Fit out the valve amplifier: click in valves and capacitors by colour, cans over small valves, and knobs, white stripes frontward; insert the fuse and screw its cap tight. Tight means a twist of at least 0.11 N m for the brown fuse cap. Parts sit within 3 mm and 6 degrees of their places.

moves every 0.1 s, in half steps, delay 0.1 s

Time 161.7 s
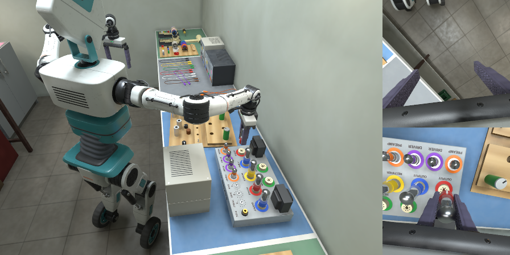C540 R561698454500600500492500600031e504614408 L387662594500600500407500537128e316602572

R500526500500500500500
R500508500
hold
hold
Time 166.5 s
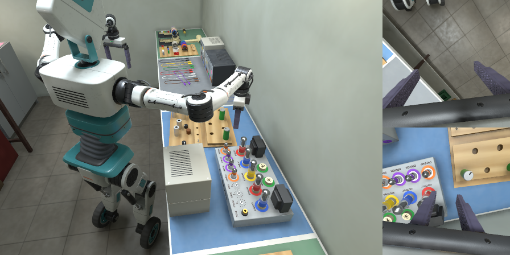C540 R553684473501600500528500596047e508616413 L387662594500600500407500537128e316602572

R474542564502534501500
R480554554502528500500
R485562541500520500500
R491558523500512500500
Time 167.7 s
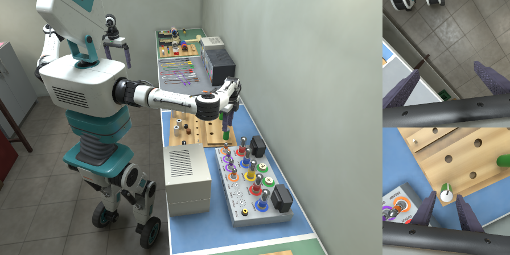C540 R547706490500600500556500583047e514623423 L387662594500600500407500537128e316602572

R500566500
R500560500
R500544500
R500524500
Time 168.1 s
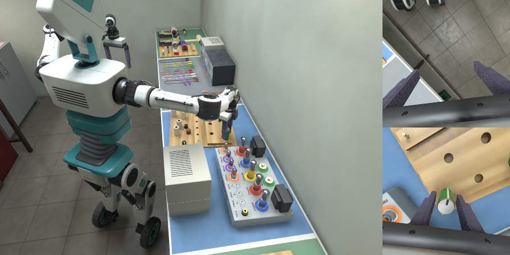C540 R547719490500600500556500583047e516626426 L387662594500600500407500537128e316602572

hold
hold
R500500500500500500460
R500500500500500500460
R500500500500500500460
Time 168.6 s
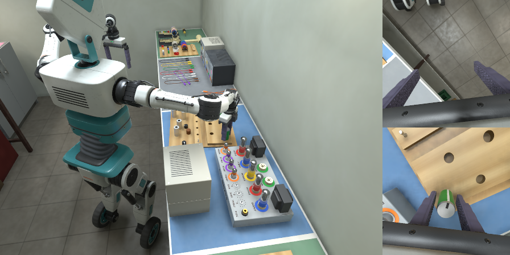C540 R547721490500600500556500583047e516626427 L387662594500600500407500537128e316602572

hold
R500500500500500500465
hold
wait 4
R500478500
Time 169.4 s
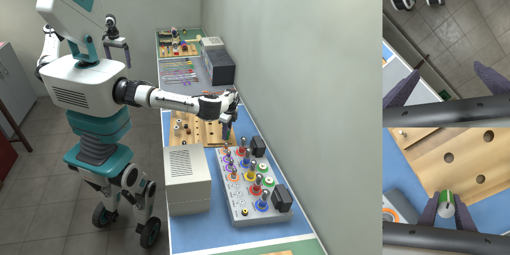C540 R547721490500600500556500583032e516626427 L387662594500600500407500537128e316602572

R500454500
R501430496
R504416491
R507412484500496500500
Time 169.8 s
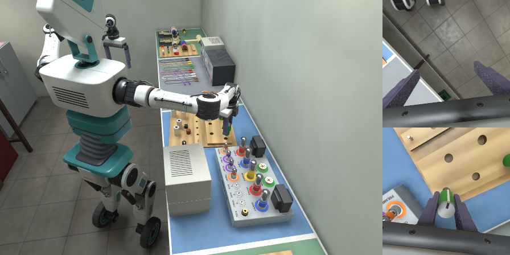C540 R547709489500600500556500583032e515624425 L387662594500600500407500537128e316602572

R511416477500494500500
R515424466500492500500e486486475
R521432456500488500500
R523442447500484502500
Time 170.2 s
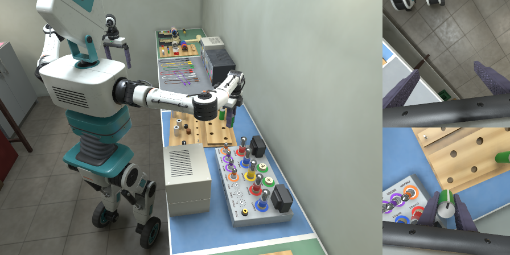C540 R550692483501600500551499586032e512619419 L387662594500600500407500537128e316602572

R527450438498482500500
R533458429498480500500
R537466421500478500500
R539474413500474500500
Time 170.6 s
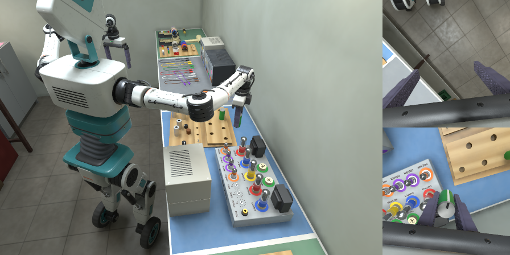C540 R556681469500600500538500592032e508615413 L387662594500600500407500537128e316602572

R543482404500472498500
R545490401498472499500
R547494401498470500500
R546498399498470500500
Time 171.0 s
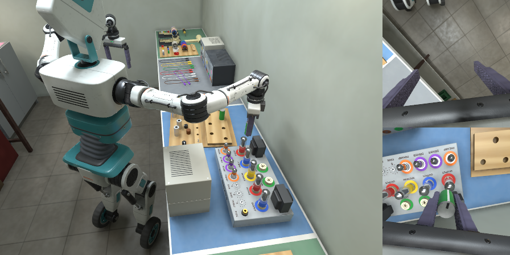C540 R566678448500600500518500598032e503612407 L387662594500600500407500537128e316602572

R544502399500470498500
R545506401500470498500
R545514403498472499500
R541526410498474499500
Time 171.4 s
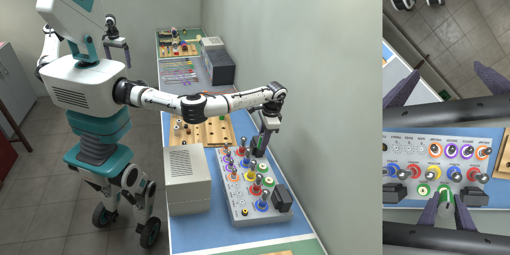C540 R574678429500600501499499600032e503613407 L387662594500600500407500537128e316602572

R537534421498476499500
R529544438498482499500
R522554456498488499500
R513564476
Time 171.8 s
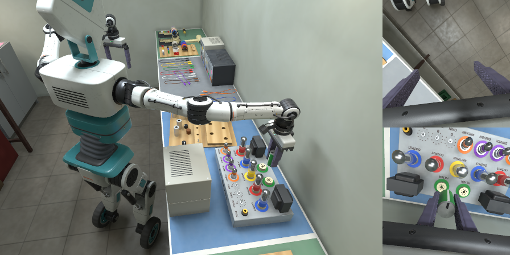C540 R582687410500600501481499598032e507618411 L387662594500600500407500537128e316603572

R506570490
R503562495
R501548498500498500500
R500526502
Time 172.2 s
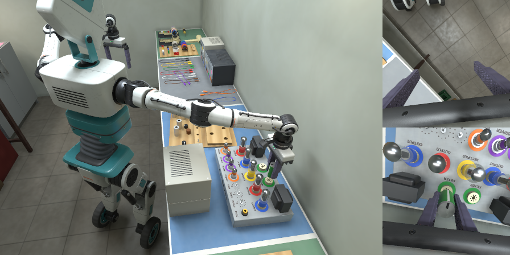C540 R584701408500600500479500598032e509623414 L387662594500600500407500537128e316603572

hold
hold
hold
R500504500
R500508502500502500500
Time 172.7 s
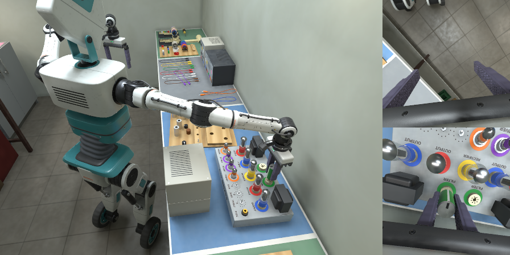C540 R584703408500600500479500598032e510624415 L387662594500600500407500537128e316602572

R500508502
R500508500
R500508500
R500508500
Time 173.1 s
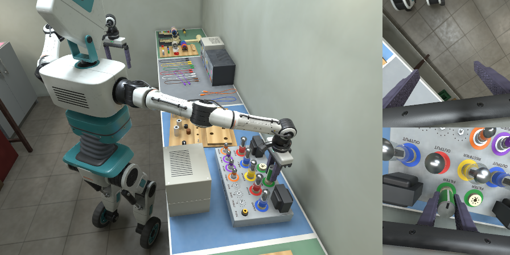C540 R584705408500600500480500598032e510624415 L387662594500600500407500537128e316602572

R498506500
hold
hold
R500514500
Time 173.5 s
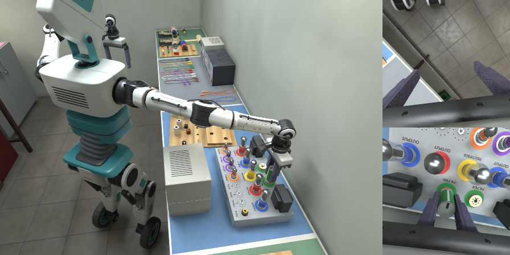C540 R584705408500600500480500598032e510624415 L387662594500600500407500537128e316602572

R500524500
R500528500
R500532500
R500532502
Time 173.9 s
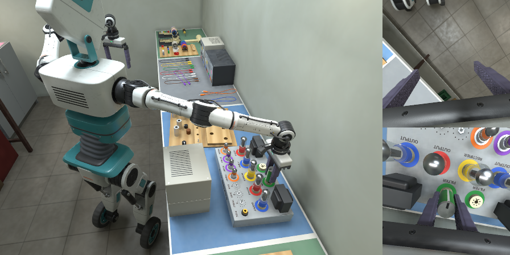C540 R584707408501600501480499598032e511625416 L387662594500600500407500537128e316602572

hold
hold
R500510500
R500498500
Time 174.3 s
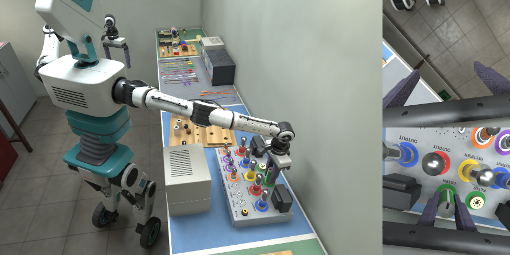C540 R584708408501600500480500598032e511626417 L386662594500600500407500537128e316603572

R500496500
R500494500
hold
hold
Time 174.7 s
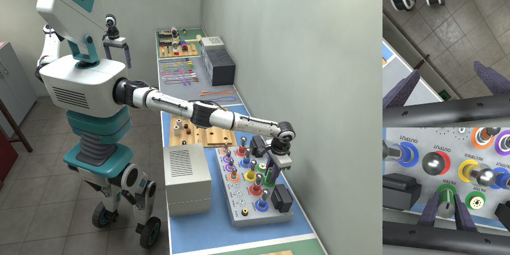C540 R584708408500600500480500598032e510625416 L387662594500600500407500537128e316603572

R500496500500500500510
R500496500500500500508
hold
R500496500
R500488500
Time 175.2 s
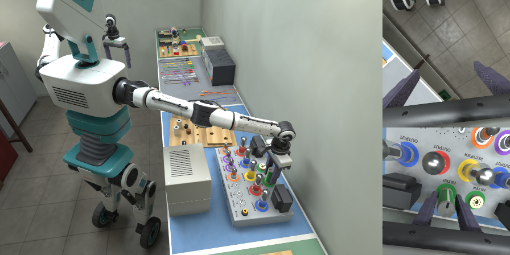C540 R584707408500600500480500598040e511625416 L387661594500600500407500537128e316602572

R500470500
R500446498
R498424500
R497418505
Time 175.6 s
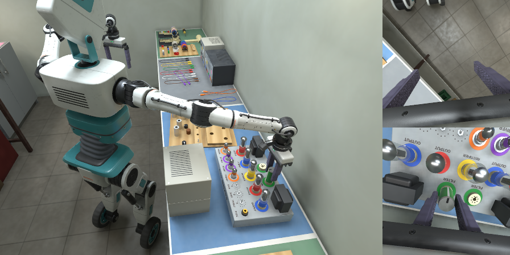C540 R584701408500600500480500598040e510623415 L387662594500600500407500537128e316602572

R496426511
R490442529500502500500
R485458551500504500500
R478472571500508500503
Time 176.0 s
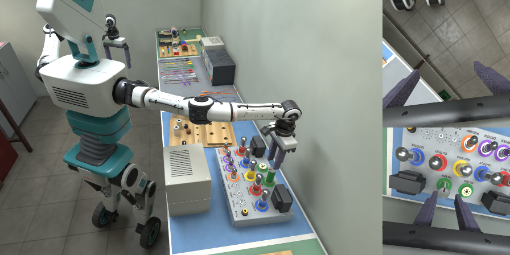C540 R583685411500600500480500598040e508618412 L387662594500600500407500537128e316602572

R474486590500512502500
R470498601502512501500
R469506606502512500500
R467506604502514500500
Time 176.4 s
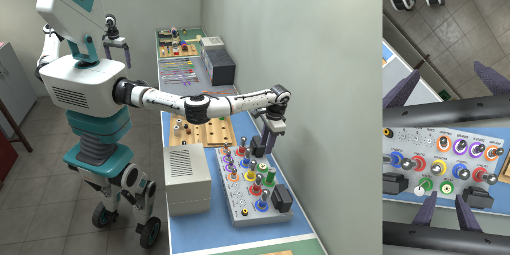C540 R577681430500600500488500599043e505615409 L387662594500600500407500537128e316602572

R467508604500514502500
R469508604500512502503
R469510604502512501500
R469508604502514501500
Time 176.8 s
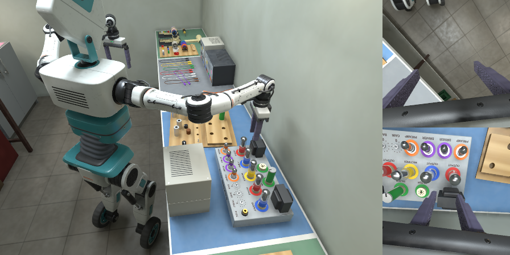C540 R571682450500600499496501600046e507616412 L387662594500600500407500537128e316602572

R469508604502514500500
R469508604500514500500
R471508603500514500500
R469508604502512501500
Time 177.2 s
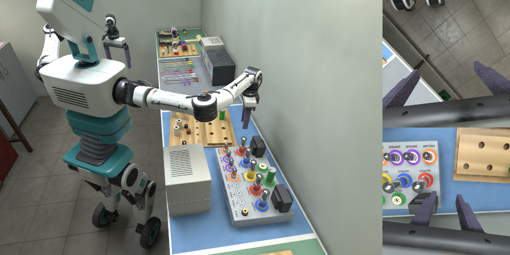C540 R563684475500600500508500600046e513621420 L387662594500600501407500537128e316602572

R469508604502512501500
R469508604500514500500
R469508604500514500500
R471508603502512500500
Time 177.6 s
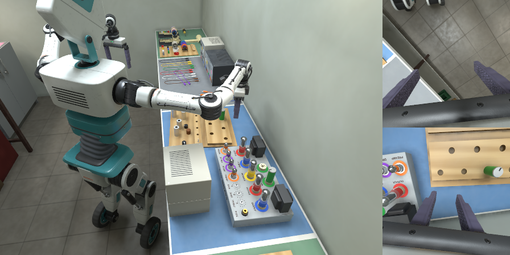C540 R557686498500600500518500598046e518629434 L387662594500600501407500537128e316602572

R470508601502512500500e511524584
R470514601500512500500
R471524597500512500500
R476538582500510500500
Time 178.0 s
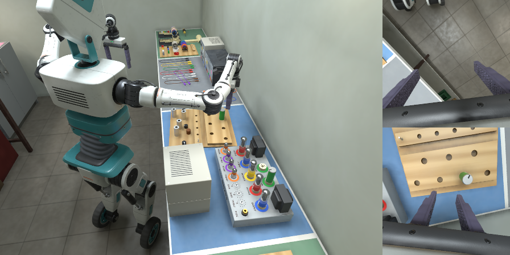C540 R550688520500600500527500596046e521636453 L387662594500600501407500537128e316602572

R483548559
R489552533502502500500
R495550515
R499536504
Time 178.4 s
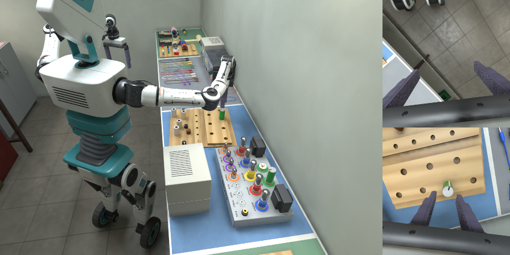C540 R546698534500600500532501595046e519641465 L387662594500600500407500537128e316602572

R500516500
hold
hold
R500520500
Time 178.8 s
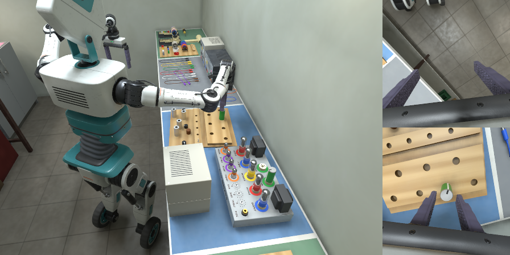C540 R546703535500600500532500595046e519643465 L387662594500600500407500537128e316602572

R500542500
R500560500
R500566500
R500560500
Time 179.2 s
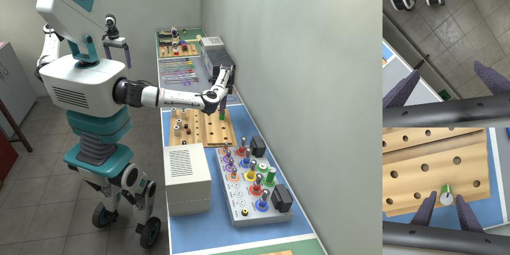C540 R546709535500600500532500595046e519645464 L387662594500600500407500537128e316602572

R500546500
R500526500
hold
hold
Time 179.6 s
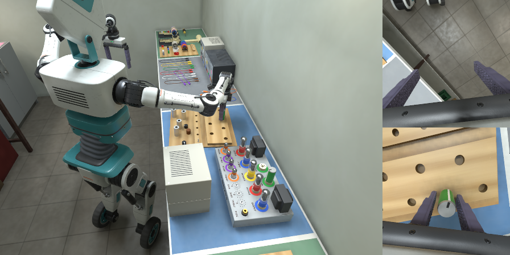C540 R546721535500600500532500595046e518649465 L387662594500600500407500537128e316602572

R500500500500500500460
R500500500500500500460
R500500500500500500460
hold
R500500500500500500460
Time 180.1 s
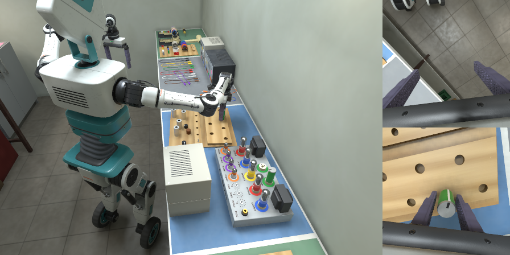C540 R546721535500600500532500595034e518649465 L387662594500600500407500537128e316602572

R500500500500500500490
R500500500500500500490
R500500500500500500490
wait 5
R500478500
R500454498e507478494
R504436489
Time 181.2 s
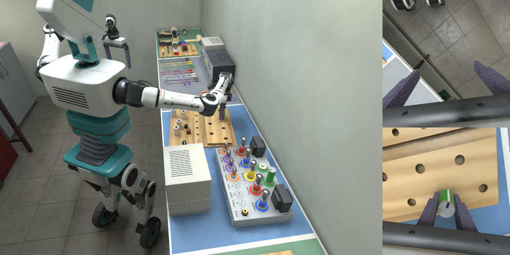C540 R546720535500600500532500595032e518648465 L387662594500600500407500537128e316602572

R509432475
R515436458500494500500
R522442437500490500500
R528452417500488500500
